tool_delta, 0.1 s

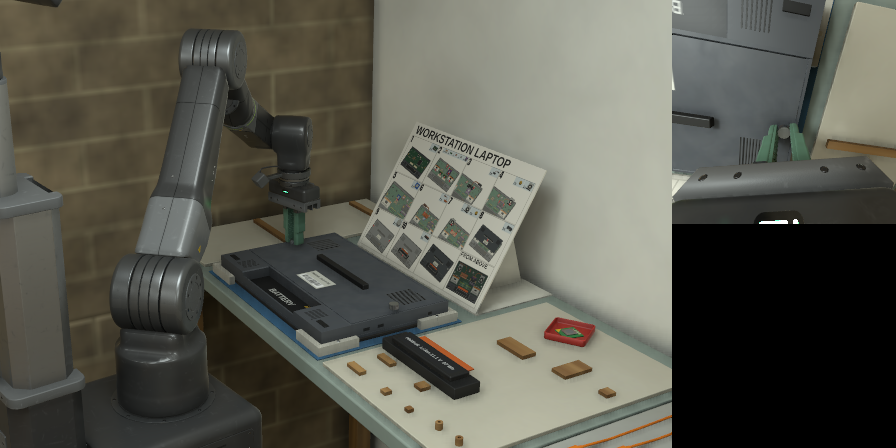R -82 774 2045, 0 100 0, -71 0 71, 16. Base. Camera 827, 0 34 94, 100 -1 0

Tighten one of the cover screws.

R500500500500500560484 B500500500
